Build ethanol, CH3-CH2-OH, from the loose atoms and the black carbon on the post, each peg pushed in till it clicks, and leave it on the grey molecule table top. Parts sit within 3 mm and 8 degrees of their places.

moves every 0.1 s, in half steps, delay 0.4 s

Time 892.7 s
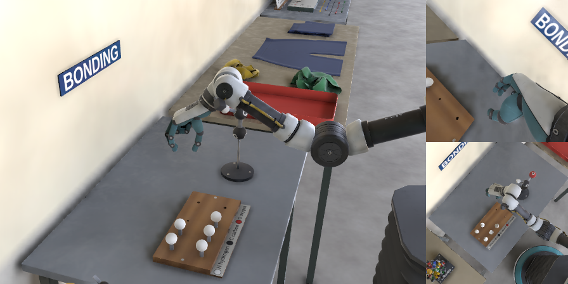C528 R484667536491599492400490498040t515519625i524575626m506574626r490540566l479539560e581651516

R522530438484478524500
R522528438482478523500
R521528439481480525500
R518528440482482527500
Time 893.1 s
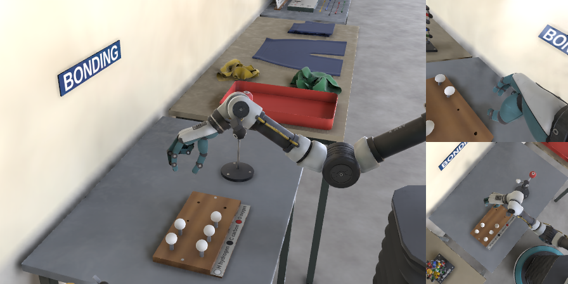C528 R485674524477595478404474487040t515519625i524575626m506574626r490540566l479539560e588661514

R511530442483484525500
R503530445483486525500
R495532455485490520500
R488530467488494512500
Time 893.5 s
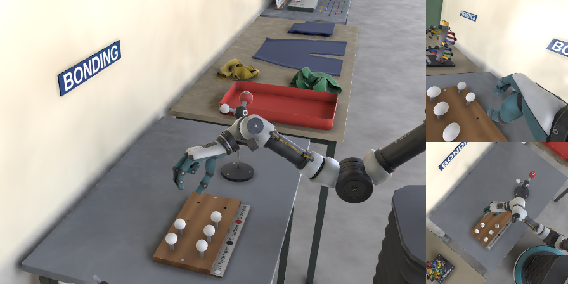C528 R490682509463584460415452477040t515519625i524575626m506574626r490540566l479539560e600674512

R491516479493498506500
hold
hold
hold
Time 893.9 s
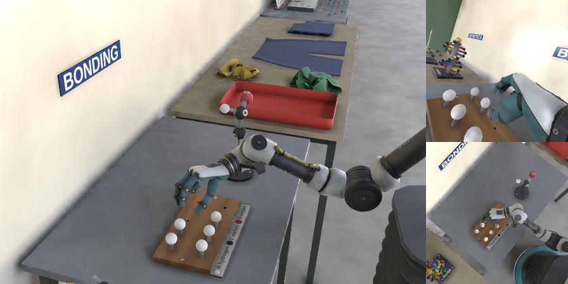C528 R488689499455573448425438477040t515519625i524575626m506574626r490540566l479539560e603677510

R495506491
R489516485
R488518482
R490516483t500506500i500494500m500494500
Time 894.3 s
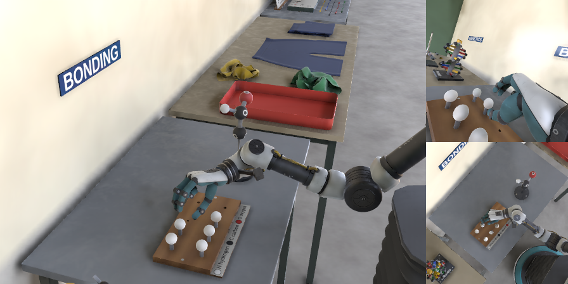C528 R488689498455572447425437478040t515519625i524575626m506574626r490540566l479539560e603677510

R491512485
R494508489t500505500i500494500m500494500
Rt500505500i500494500m500494500
Rt500505500i500494500m500494500
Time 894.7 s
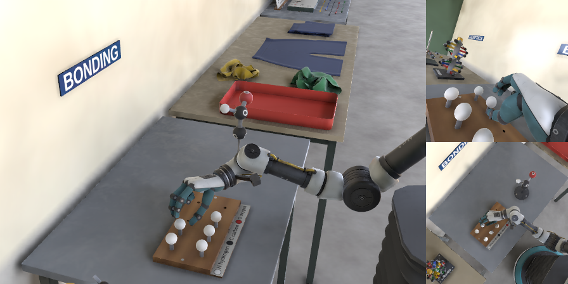C528 R486693496455572447425437478039t515520625i524574626m506574626r490540566l479539560e602676508

R501496498t500502500i500494500m500498500
Rt500503499i499498499m500497498
Rt500508498i499497499m500495498r500500499l500500499
Rt501514496i499495498m500493497r500500497l501500497
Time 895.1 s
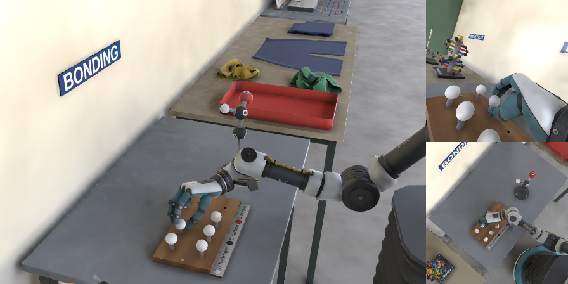C528 R484695494455572447425437478024t515526625i524566626m506566626r490540566l479539560e601675507

Rt501517495i499493498m500492497
Rt501516496r500500497l501501497
Ri499492498r500500497l501500497
Rm499491497r500500497l500500498
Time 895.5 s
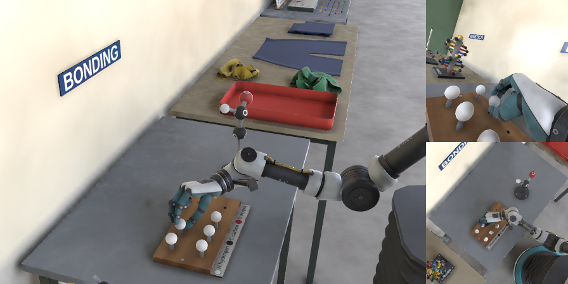C528 R484695494455572447425437478023t515527625i524564626m506565626r490540565l479539559e600675507

Rr500500497l500500498
R501490498
R501480498i498493498m500492497r500501497l500501498
R502468496
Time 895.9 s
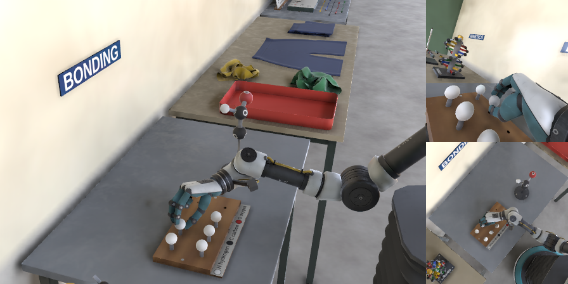C528 R484695494455572447425437478021t515528624i524564626m506565626r490540560l479539555e600675507

R504462500502498501500
R518454510509494504500r499501499l500501499
R533446525517492507500
R551446545525490508500
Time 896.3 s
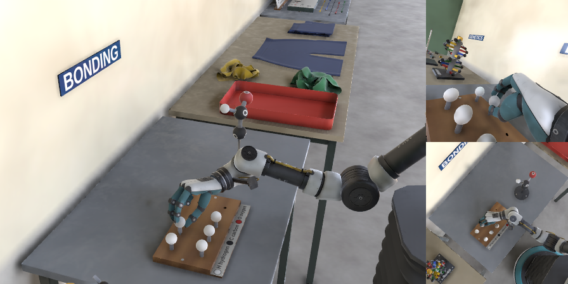C528 R484692494455572447425437478021t515527625i524564626m506564626r491541558l479540553e600675507

R562448558530488510500r500502499l500501499
R570458566534488512500
R574462568533488514500
R574466566531488513500
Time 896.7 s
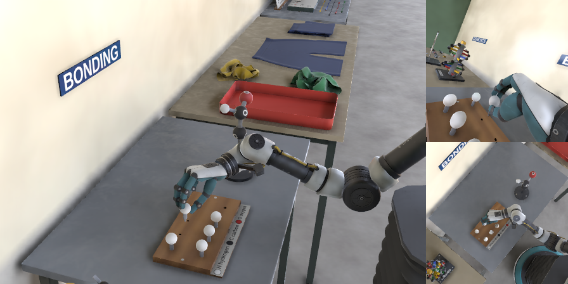C528 R491681500454576454430437467021t515527625i524564626m506564626r490542557l478541551e603677511

R576468566531488513500
R576472562531486513500
R574472557531482515500
R568470550530480512500
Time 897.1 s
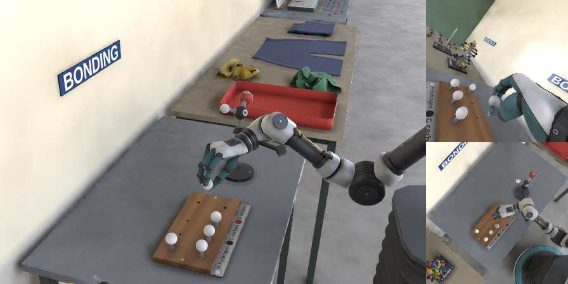C528 R504674514450580467438441449021t515527625i524564626m506564626r490543556l478542551e610679520

R564468548530480512500
R560468549530478512500
R554464548528478510500
R546460552529480508500
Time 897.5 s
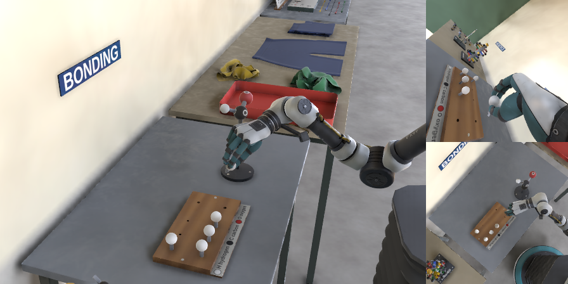C528 R519669528444581480451449430021t515527625i524564626m506564626r490543556l478542551e624678540

R540456556531480509500
R533454557531482509500
R526454558531482509500
R520456556531484509500
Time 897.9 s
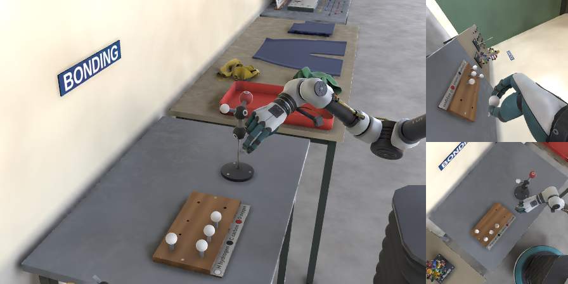C528 R531662540440579489467463413021t515527625i524564626m506564626r490543556l478542551e636667560

R516460556532486507500
R508468549526488504500
R500480537519490501500
R499492519t500515496
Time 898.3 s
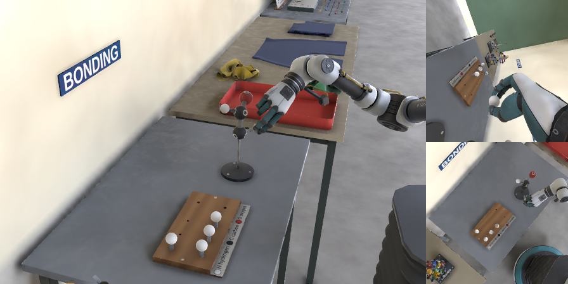C528 R538653553435576499482483403021t515527625i524564626m506564626r490543556l478542551e643650574

R498496504
hold
hold
R497498501502500501500
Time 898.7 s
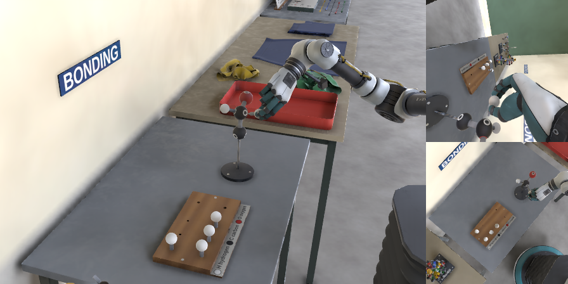C528 R539647563433574506491499400021t515527625i524564626m506564626r490543556l478542551e642644576

R492500508
R490502509
R490502509501502498500
R491502507
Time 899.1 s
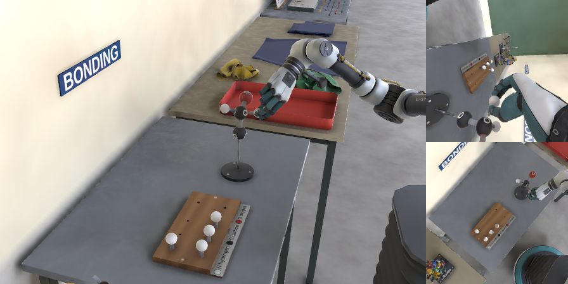C528 R538647564433574506490500400021t515527625i524564625m506564626r490543556l478542551e640644576

R493500506
hold
hold
hold
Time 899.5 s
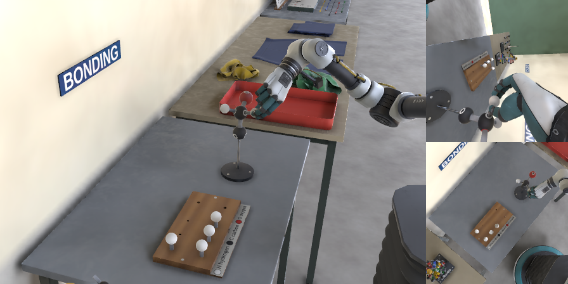C528 R536649566433574507490500401021t515527625i524564625m506564626r490543556l478542551e636647574

R499498502t501524492i499489497m499488496r500500501l500500501
R495500507t503535486i498484494m499483493
R492500508t503535485i498483494m499483492
R494500508t503535485i497482493m500481491r500500499
R492502508l501500499
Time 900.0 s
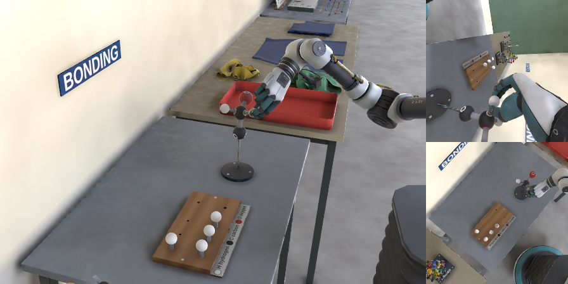C528 R535649567433574507490500401021t515527625i524564625m506564626r490543556l478542551e636647574

Rt503533486
hold
hold
R500498500502502501500t502529488i496484494m498483493
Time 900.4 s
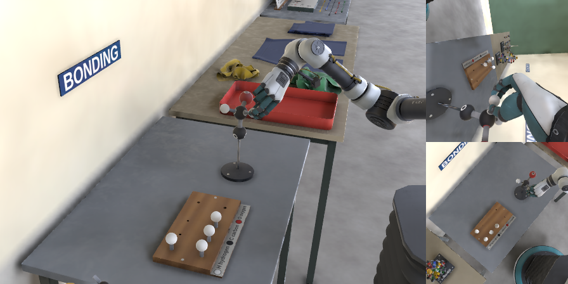C528 R535649568433574507490500400019t515530624i525564626m506565626r490543557l478542552e634648573

R506496492t501525491i496485495m498485494
R506496492t501523492i497486496m499486495
Rt502522493i498488496m500487495
R503494493t502521493
